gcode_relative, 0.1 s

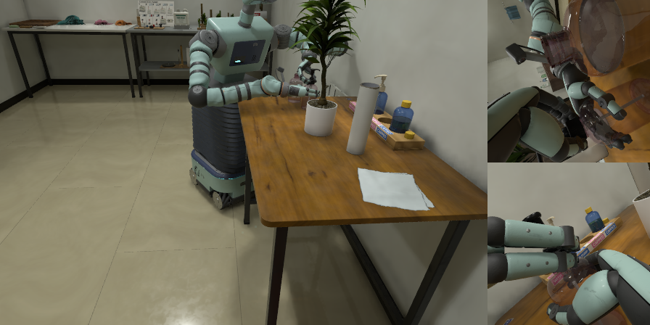R 585 48 803, 2 98 -21, 100 -2 2, 34, tips 15 17 103, 17 64 104, 5 63 105. L 585 26 852, 84 -10 -53, 11 99 0, 21, tips 13 -22 104, 21 -56 106, 7 -55 105. Base. Camera 1457 -945 1180, -70 51 -49, 58 82 2

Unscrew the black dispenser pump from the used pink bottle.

T1 G91 G1 X0.0 Y0.0 Z0.0 A0.0 B0.0 C0.0 S19.7
T2 G91 G1 X0.2 Y-0.6 Z-0.3 A0.2 B-0.1 C6.2 S5.8
